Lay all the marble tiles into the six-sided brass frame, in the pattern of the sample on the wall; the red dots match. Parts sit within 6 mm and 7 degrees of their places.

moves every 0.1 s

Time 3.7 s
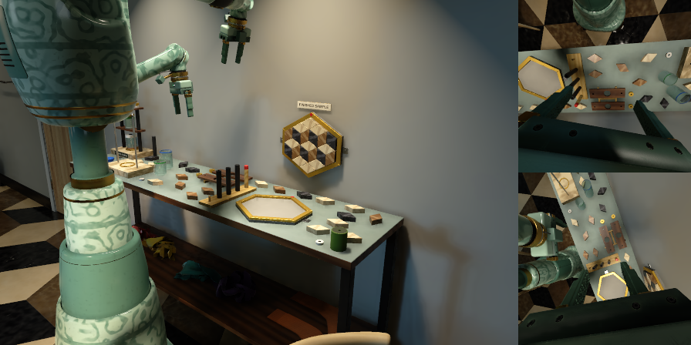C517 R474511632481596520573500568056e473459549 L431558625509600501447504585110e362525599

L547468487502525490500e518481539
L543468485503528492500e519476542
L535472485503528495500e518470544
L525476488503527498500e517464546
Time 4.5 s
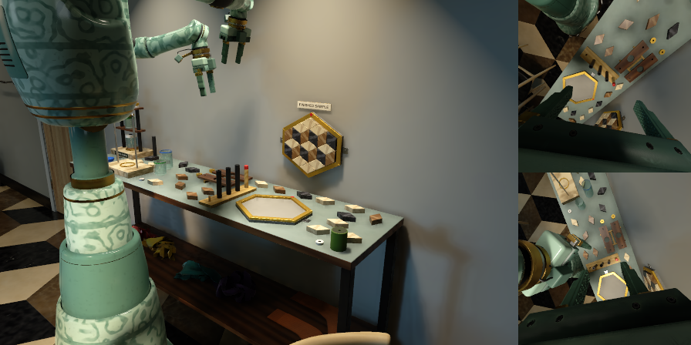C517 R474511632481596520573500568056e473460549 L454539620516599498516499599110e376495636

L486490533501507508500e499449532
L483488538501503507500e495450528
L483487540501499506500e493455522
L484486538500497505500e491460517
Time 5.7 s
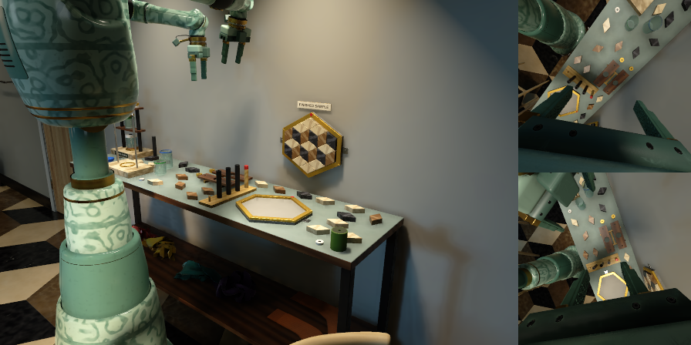C517 R474511632481596520573500568056e473461549 L441528652500600500518500598110e369460653

hold
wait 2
B500504501
B500510502
B500515503
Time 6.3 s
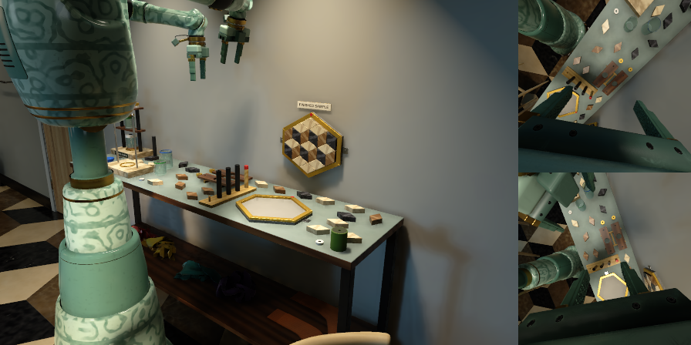C517 R472511634481596520573500569056e472461551 L439528653500600500517500598110e368460655

B500520504
B500526506
B500531507
B499536507
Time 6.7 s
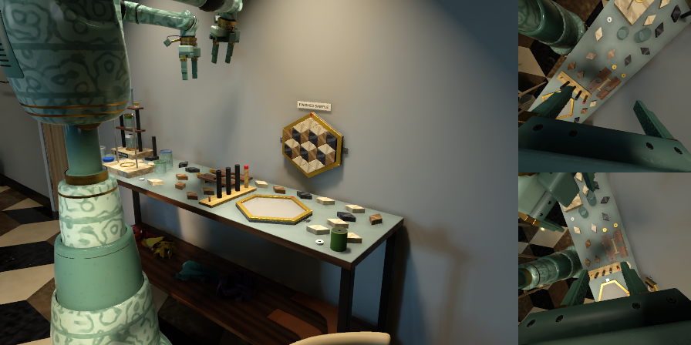C517 R462511645480596520571500570056e464461561 L428528664500600500515500599110e358460663

B499540508
L498500500500499500500 B499543509
B500546510
B500549510
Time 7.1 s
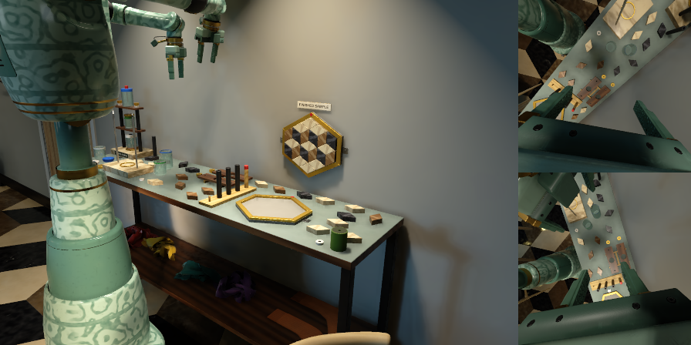C517 R445511662480596519569500572056e450461577 L411528680500600500512500599110e341460676

B499551511
B499552511
B499553511
B499552511
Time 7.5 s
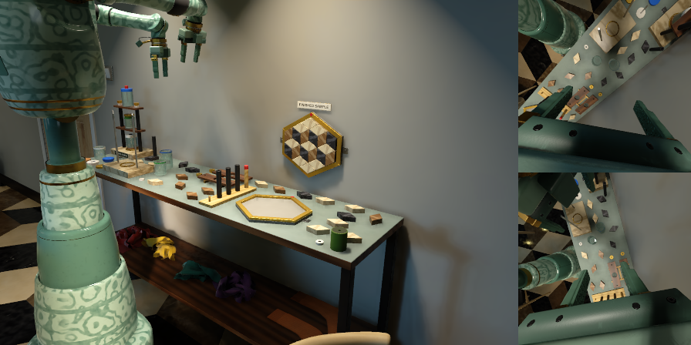C517 R427511679479596519567500574056e432460596 L392528696500600500509500600110e321460692

B499552511
L501499499 B500551511
B500549510
B499546510
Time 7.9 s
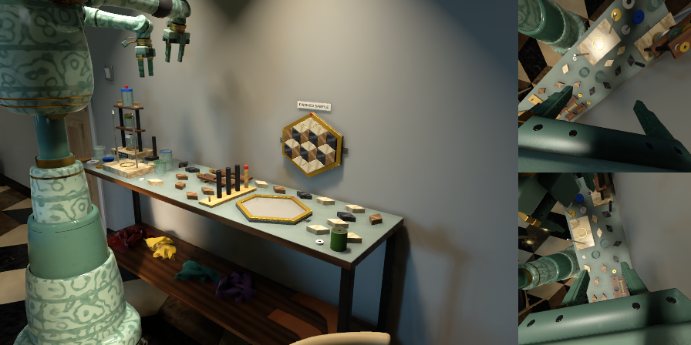C517 R406511697479596518565500576056e415460615 L371528713500600500505500600110e300460706

B499544509
B500540508
B500536507
B500531507
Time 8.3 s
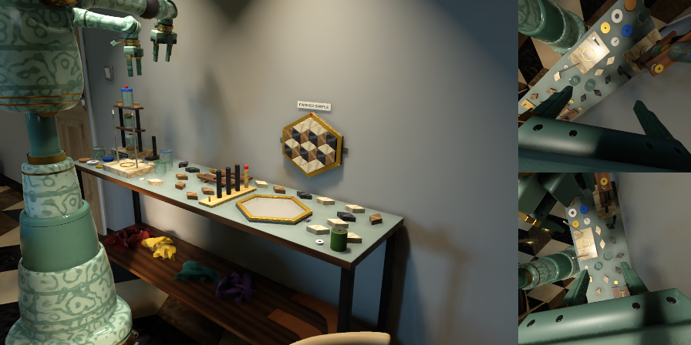C517 R388511712478596517562500578056e400460629 L352528727500600500503500600110e283460717

B500526506
B500521505
R501499497500500500500 B499516503
B499510502
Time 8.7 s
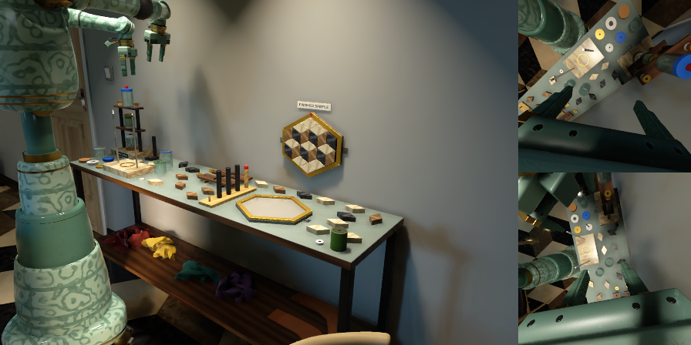C517 R380511718478596517561500579056e392460636 L344528733500600500501500600110e274460723

hold
hold
hold
hold
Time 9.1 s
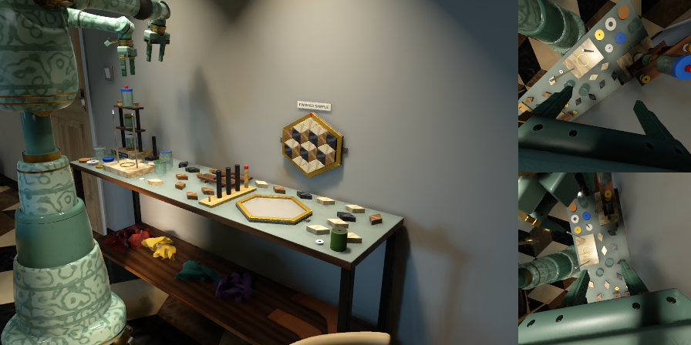C517 R380511718478596517561500579056e391460637 L344528733500600500501500600110e272460723

hold
hold
hold
hold
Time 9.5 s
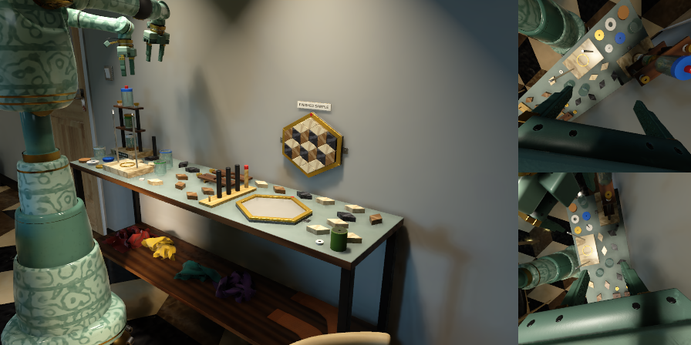C517 R379511719478596517561500579056e391460637 L343528733500600500501500600110e273460723

hold
R500501499 L500501499
R499504500e501503500 L499504500e500506500
R499507500 L499508500e499512500
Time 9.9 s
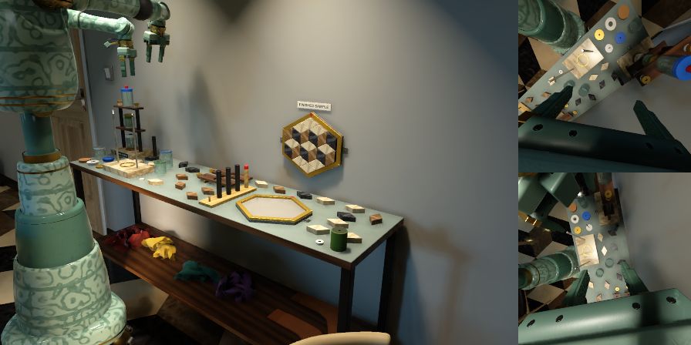C517 R379513719478596517561500579056e391461637 L343530733500600500501500600110e273461723

R500511499e501508500 L500511500e499514500
R500514499e502511500 L500513499e500515500
R500518499e502515500 L500517499e500519501
R500519500e502518500 L500520500e500522501
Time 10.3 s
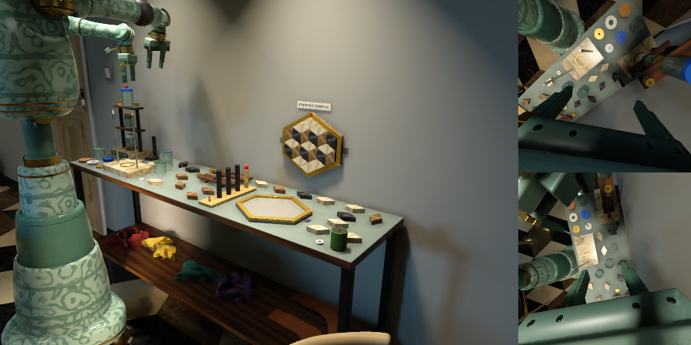C517 R379520718478596517561500579056e392466637 L343537733500600500501500600110e272469724

R500522500e502520500 L500522500e500524501
R500524500e502521500 L500524499e500525501
R500522500e502521500 L500523499e500524501
R500521499e502520500 L499521499e500523501
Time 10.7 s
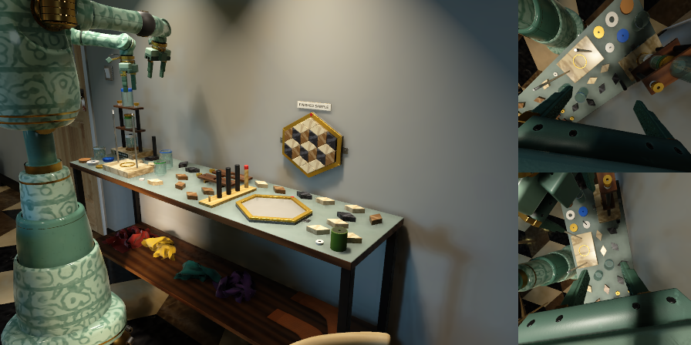C517 R379531719478596517561500579056e393475637 L343547733500600500501500600110e272480724

R500517499e503517500 L499517500e499519501
R500517499e503516500 L500517500e500518502
R499519499e503518500 L500519499e500520502
R499519500e503519501 L500518499e500520502
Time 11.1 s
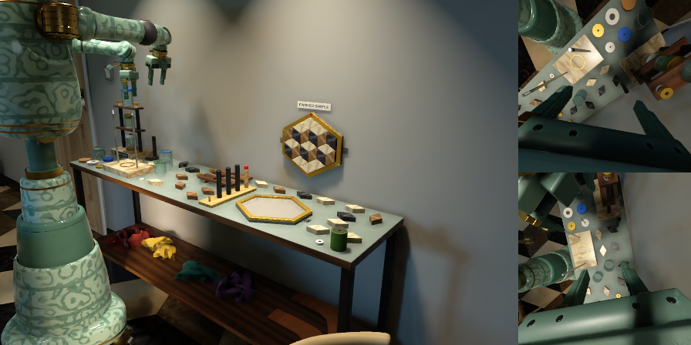C517 R379539719478596517561500579056e394483637 L343556733500600500501500600110e272489725

R500519500e503520501 L500520500e500521502
R500519500e503519501 L499519500e500521502
R500518500e503518501 L499518499e500520502
R500518499e504517500 L500518499e500519502
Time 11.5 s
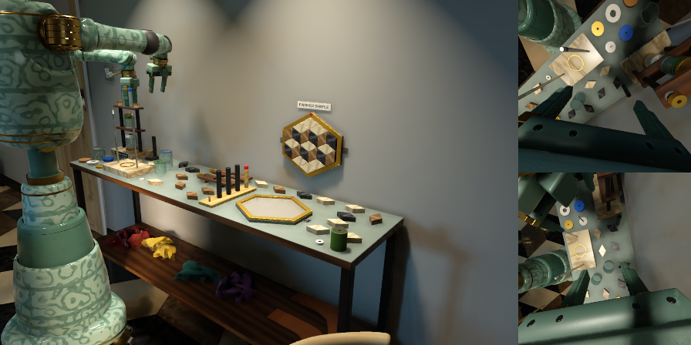C517 R379548719478596517561500579056e395492637 L343564733500600500501500600110e272498725

R499518499e504518500 L500519500e501519502
R500517499e504517501 L500517500e500518503
R500517500e504517501 L500517500e500518503
R500518500e504519501 L499518499e500520503
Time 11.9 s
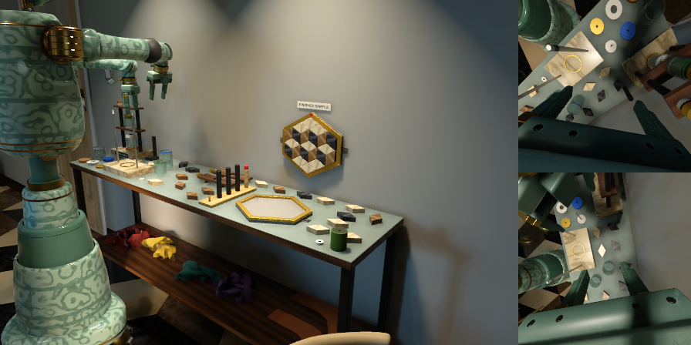C517 R379556719478596517561500579056e397500637 L343573733500600500501500600110e272506727

R500519500e504519501 L499519499e500520503
R500519499e504518501 L500519500e501520503
R499517499e505517501 L500517500e501518503
R500517499e505517501 L500517499e500518504
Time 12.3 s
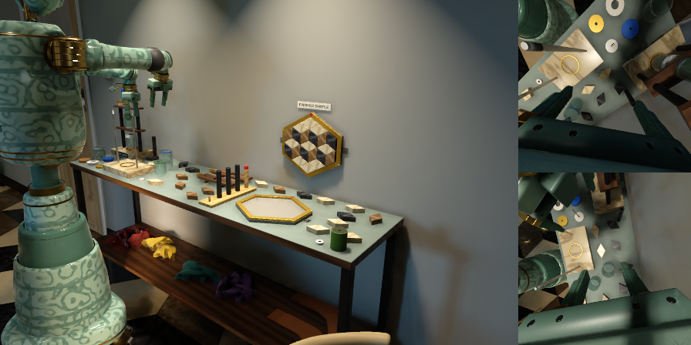C517 R379563719478596517561500579056e399508637 L343580733500600500501500600110e272515728

R500518499e505518501 L500518499e500519504
R500519500e505519502 L500518500e500520504
R499518500e505519502 L500518500e500520504
R499518499e505518501 L499518500e500520504
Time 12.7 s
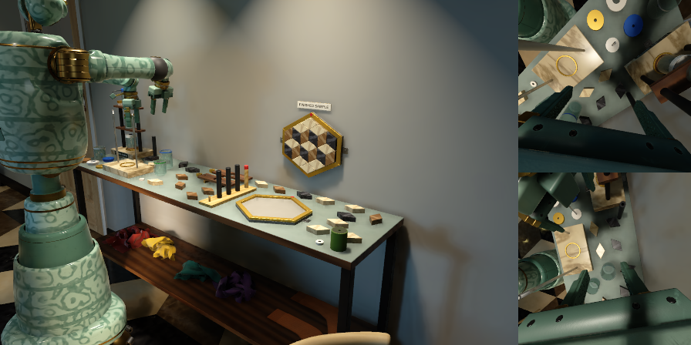C517 R379572719478596517561500579056e402516638 L344589733500600500501500600110e272523730

R500518499e505518501 L499518500e500519504
R500518499e505518502 L500518499e501519504
R500517500e505517502 L500518499e501518504
R500517500e505517502 L500517500e501518504
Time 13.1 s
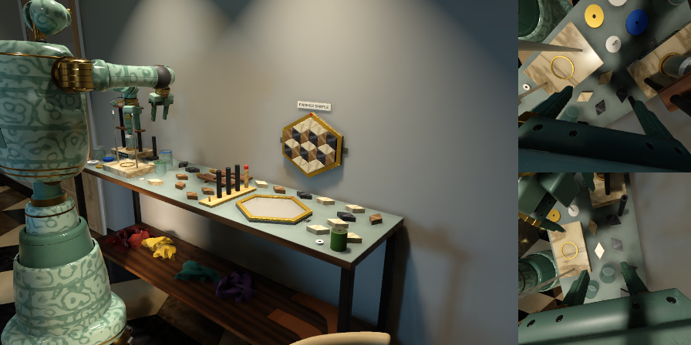C517 R379580719478596517561500579056e404524638 L344596733500600500501500600110e272532731

R500515500e506516502 L499515500e500517505
R499518499e506518502 L499518499e500519505
R499518499e506518502 L500518499e501519505
R500517499e506518502 L500517499e501519505
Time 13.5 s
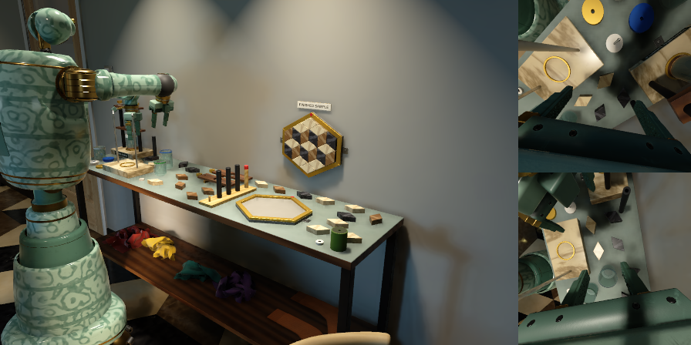C517 R379589719478596517561500579056e407532639 L344605733500600500501500600110e272540733

R500516499e506517502 L500516500e501518505
R499518499e506518502 L500518500e501519505
R500517500e506517503 L499517499e501518505
R500518500e506517503 L499517499e501518506
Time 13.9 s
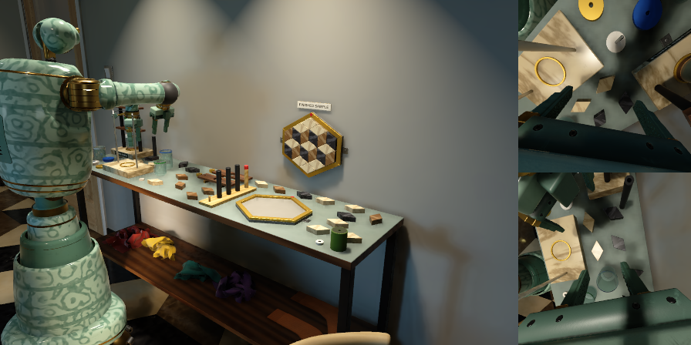C517 R379595719478596517561500579056e410539639 L343612733500600500501500600110e272548735

R500518499e507518503 L500518500e501519506
R500517499e507518502 L500518500e501519506
R500516500e507517503 L500516500e501517506
R499513499e507515503 L499513499e500516507
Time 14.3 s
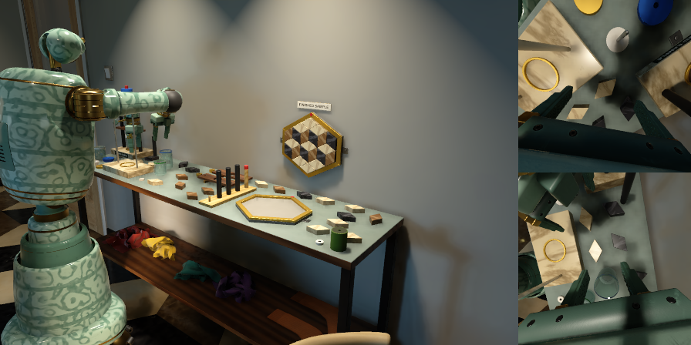C517 R379604719478596517561500579056e413547640 L343621733500600500501500600110e272556738

R499510499e507512502 L499510499e500514506
R500506499e504507502 L500506500e500509504
R500502499e502503501 L500503499e501504502
hold
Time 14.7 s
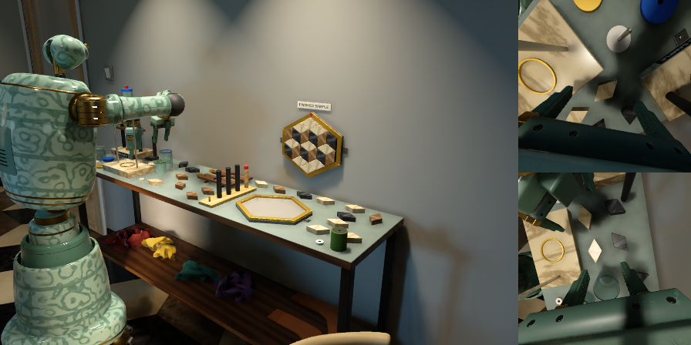C517 R379606719478596517561500579056e416551641 L343623733500600500501500600110e272560740

hold
hold
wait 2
R498495505 L501503501500500500460
R497492512 L502506502500500500460
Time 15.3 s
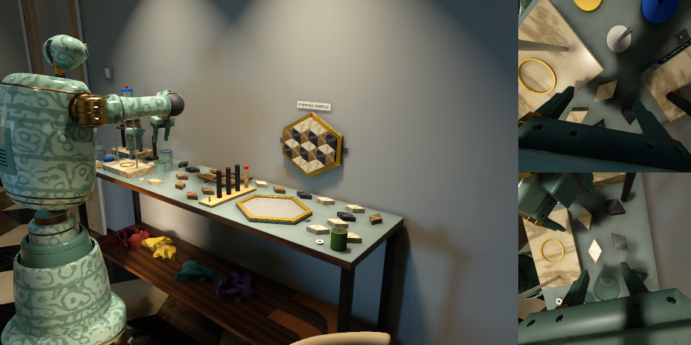C517 R379606719478596517561500579056e415550642 L344624733500600500501500600089e272561740

R495500523 L502507502500501500460
R493513531 L502508502500501500478
R493525530 L501509501
R495533526 L500508500
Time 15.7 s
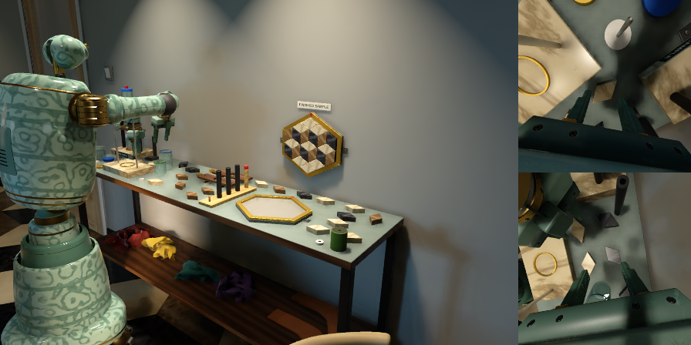C517 R377609730478596516561501579056e404553651 L345627734500600500502500600048e273563739

R496536519501501499500 L500505499
R497535512
R499529506
R500522502
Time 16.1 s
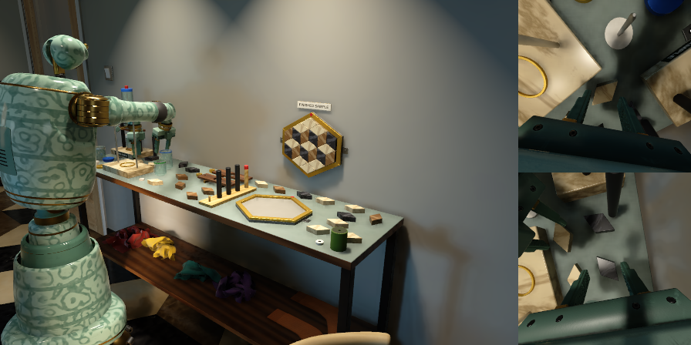C517 R375625737478596517562500579056e394561656 L345629734500600500502500600048e273564739

R500511500
hold
hold
R500499500
hold
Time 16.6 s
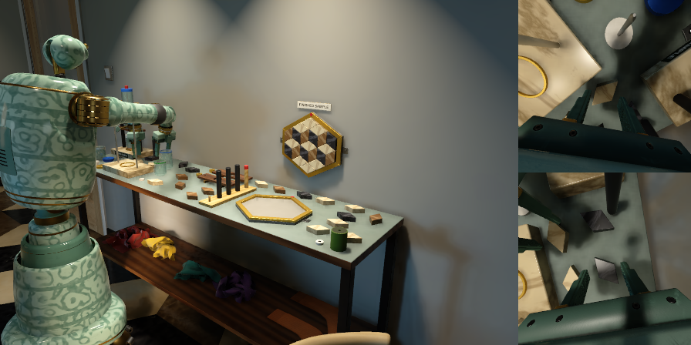C517 R375628737478596517562500579056e393563657 L345629734500600500502500600048e273564739

R500503499500501500500
R501511499500503500500
R501516499500503500500
R500515499
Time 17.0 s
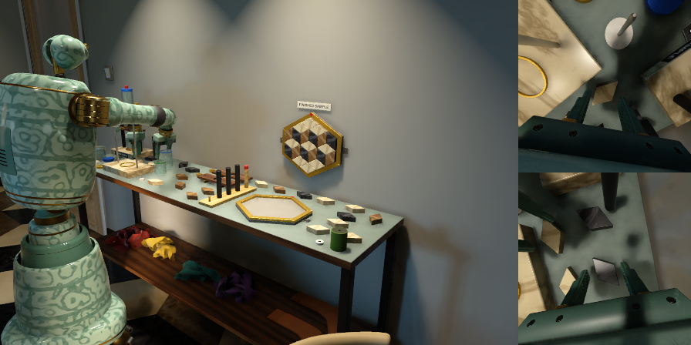C517 R376632737479596518564500577056e392565656 L345629734500600500502500600048e273564739

R500510499
R499507499
R499505500
R500502500
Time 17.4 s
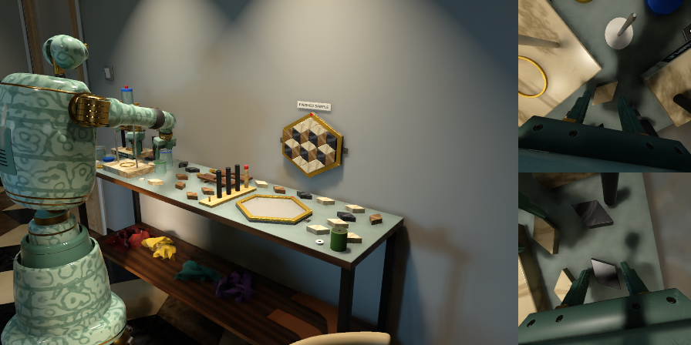C517 R376636737479596518564500577056e391567657 L345629734500600500502500600048e273564739

hold
R500500499500501500473
hold
hold
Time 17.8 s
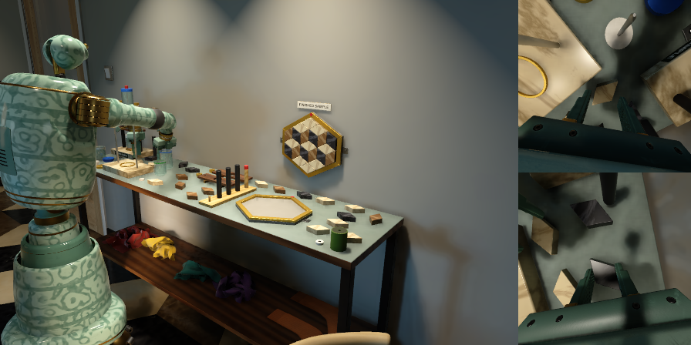C517 R376636737479596518565500576038e391567656 L345629734500600500502500600048e273564739

R500499500
R500497500
R500489499500502500500
R500477499500505500500 L500499500
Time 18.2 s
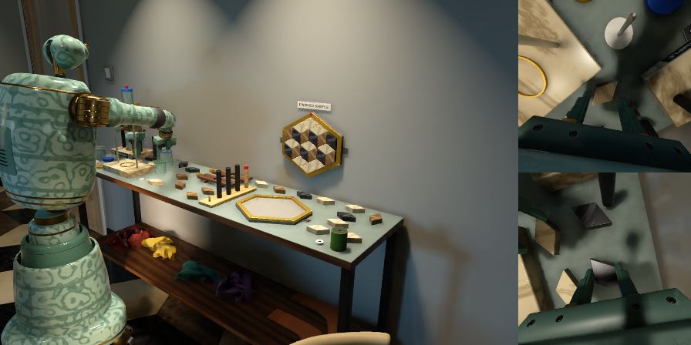C517 R376633737480596518567500574037e392566656 L345629734500600500502500600048e273564739

R500464498500507500500
R502455497500509500500
R506452491499510500500
R512453483499510500500
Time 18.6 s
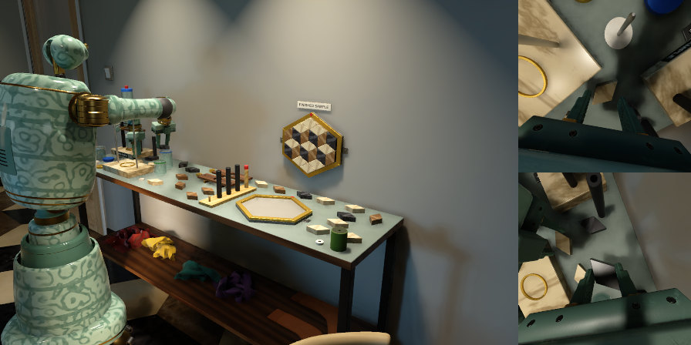C517 R378614735483596521577500564037e401556653 L345629734500600500502500600048e273564739

R520462473500509500500
R527472464500509501500
R530482459499510501500
R532488456499510500500
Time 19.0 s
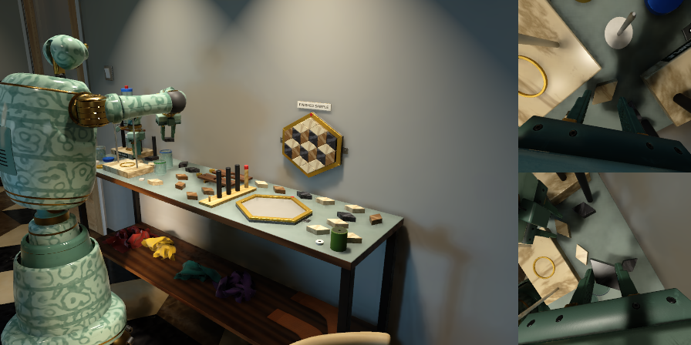C517 R388603721485596523584500554037e417548639 L345629734500600500502500600048e273564739

R532492456499509500500e531499456
R533495455499510500500
R533497456499510500500
R533497456500510500500
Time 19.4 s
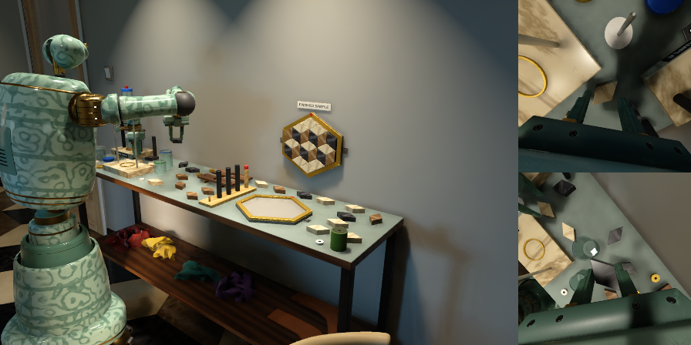C517 R405600700490596526592499538037e430547619 L345629734500600500502500600048e273564739

R532497456500509500500
R533498456499509501500
R533499456499510501500
R533499456499510500500
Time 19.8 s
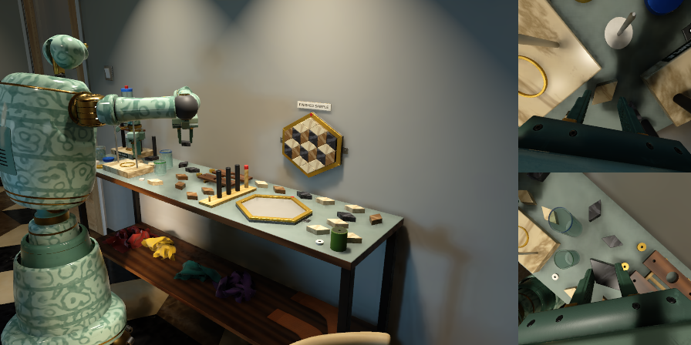C517 R419599680493596527597500524037e436547597 L345629734500600500502500600048e273564739

R533499456499510500500
R533499456500510500500
R532499456500509500500
R532499456499509500500
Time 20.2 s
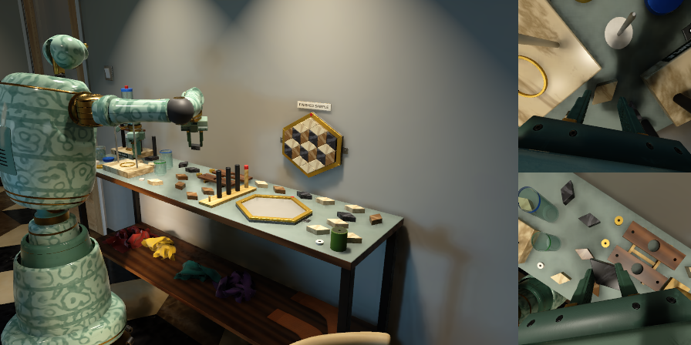C517 R434599661497596528600500510037e435548576 L345629734500600500502500600048e273564739

R532499456499510500500
R533499456500510500500
R533500456500510500500
R532500457499510500500
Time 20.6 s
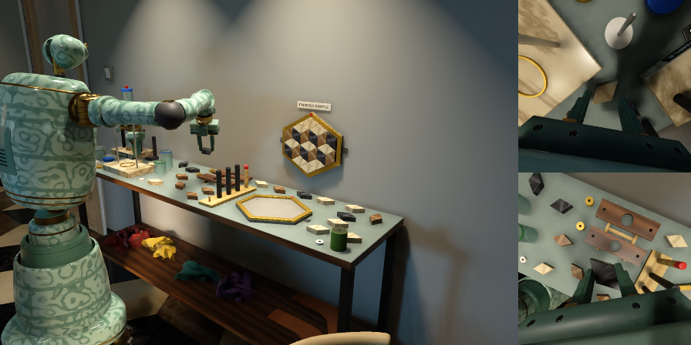C517 R449599642501596528600501494037e431549558 L345629734500600500502500600048e273564739

R532499457499510500500
R532499456500510499500
R532499457500510499500
R533499456500510500500
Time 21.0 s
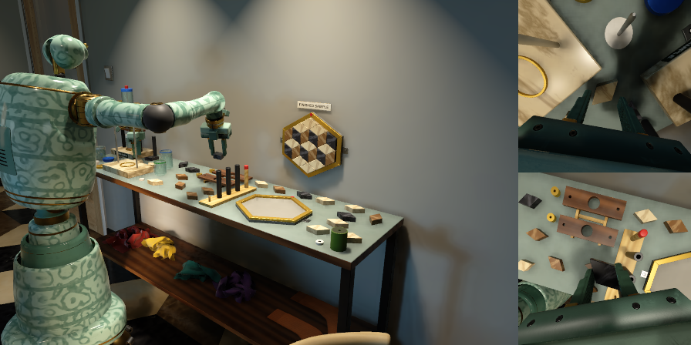C517 R464599623506596527598500479037e424549546 L345629734500600500502500600048e273564739

R532500457500510500500
R532500457499510500500
R532500457499509500500
R532501457500509499500
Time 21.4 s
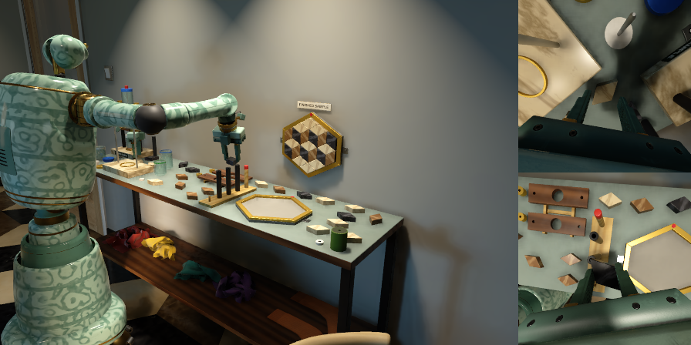C517 R476599606508596526594501466037e420549540 L345629734500600500502500600048e273564739

R531503457500510499500e496503494
R530508459500510499500e498503497
R522524472500510500500e500503500
R512540485499510500500
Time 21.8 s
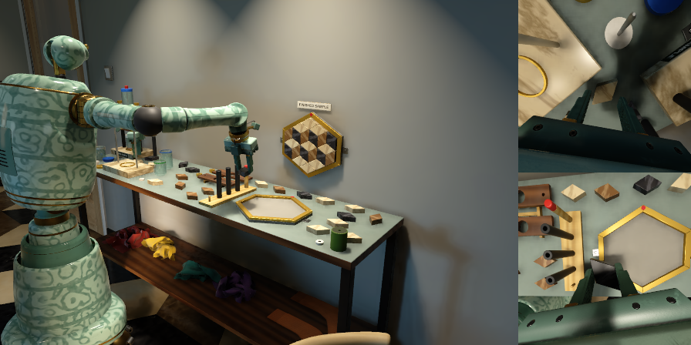C517 R490607588513596524587501451037e419550539 L345629734500600500502500600048e273564740

R505546494499510499500
R501544499500510499500
R499536500500509500500
R499525500500508500500
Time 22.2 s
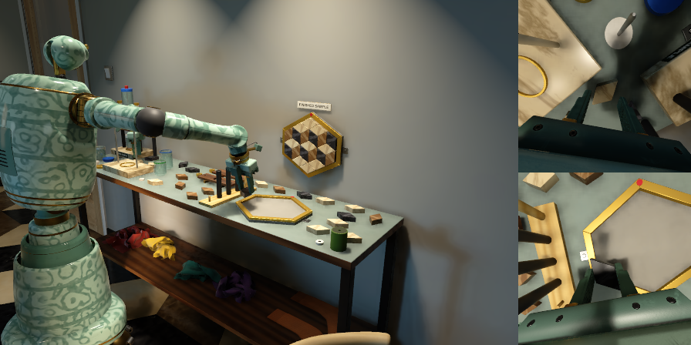C517 R491625587516596521579500439037e421551540 L345629734500600500502500600048e273564740

R499512501
R499503501
hold
hold
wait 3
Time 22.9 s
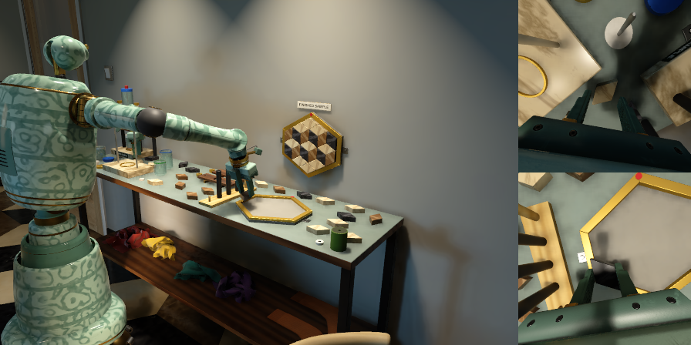C517 R490627587517596521578500437037e421552541 L345629734500600500502500600048e273564740

R499498501
hold
hold
hold
R502501500500501500500 L500503500
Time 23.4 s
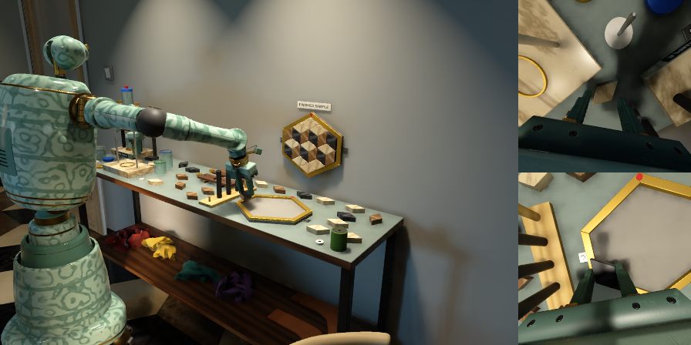C517 R490627587517596521578500437037e421552541 L345629734500600500502500600048e273564740

R503503501500502500500 L500506500
R502506501 L500508500500501500500
R501508500 L500508499
R500506499 L500508499
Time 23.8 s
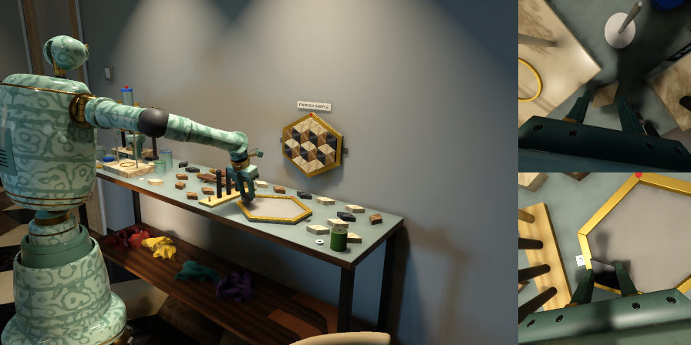C517 R492629588517596521577500436037e422552543 L345632734500600500503500600048e274566739

R499504500 L500508500
R499506500 L500506500
R500508500 L499504500
R500505499 L499503500
